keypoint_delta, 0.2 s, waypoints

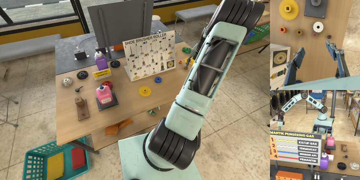R 438 592 626, 16 98 15, 72 -1 -69, 75. Camera 1502, 0 82 58, 100 0 0

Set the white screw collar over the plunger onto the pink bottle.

R561517524519498508501498492
